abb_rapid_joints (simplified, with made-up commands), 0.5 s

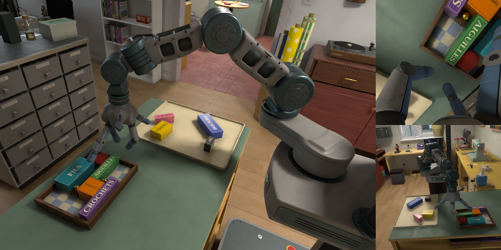R joints 32 -59 50 71 1 58 35, 641 132 82, 2 0 -100, 99 -16 2, 32, tips 0 -25 157, 124 0 138, 0 26 158, -124 0 138. Torso joints 587. Base. Camera 229 616 605, 29 -76 -58, -91 -41 8
MoveAbsJ [32.2,-59.2,50.0,70.8,1.1,58.3,35.2], v10, fine, tool0;
g_MoveTo 31.9;
Set_thumb [0.0,-25.3,157.4];
Set_index [124.0,0.0,138.2];
Set_middle [0.0,25.6,157.7];
Set_ring [-124.0,0.0,138.2];
Set_torso [587.0];
Set_base [0.0,0.0,0.0];

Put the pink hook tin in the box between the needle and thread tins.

MoveAbsJ [45.6,-59.0,45.6,79.1,0.7,55.2,40.4], v300, fine, tool0;
g_MoveTo 32.2;
Set_thumb [0.0,-25.4,157.4];
Set_index [123.5,0.0,138.5];
Set_middle [0.0,26.1,157.7];
Set_ring [-123.5,0.0,138.5];
Set_base [0.1,0.0,0.0];
